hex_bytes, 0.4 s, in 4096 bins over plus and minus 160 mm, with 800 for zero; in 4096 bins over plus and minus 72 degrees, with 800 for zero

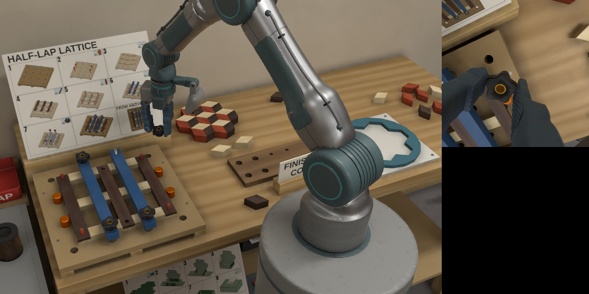R -137 930 1298, 1 100 0, 96 -1 -27, 38. Base. Camera 1077, 1 60 80, 100 -2 0

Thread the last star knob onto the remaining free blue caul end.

6813688987FB804475FF2800800800
